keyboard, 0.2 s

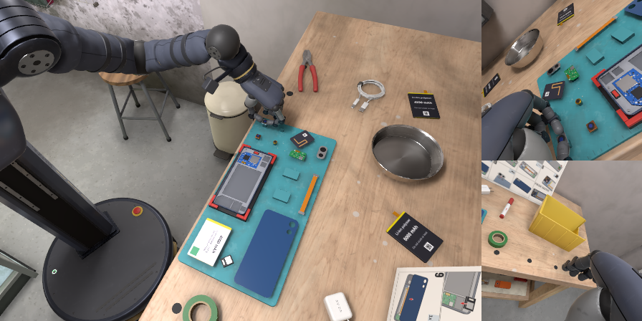R -369 336 111, 0 100 0, 66 0 -75, 96, tips 15 -12 123, 21 106 124, 4 106 125, -13 107 122, -28 104 102. L 28 594 507, 0 100 0, -90 0 43, 3, tips 18 -34 106, 19 -59 108, 7 -44 66, -10 -41 58, -21 -41 53. Base. Camera 616, -5 83 55, 100 6 0

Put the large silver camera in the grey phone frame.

L> r7 s25 q1 x3 ring 0 -1 -1
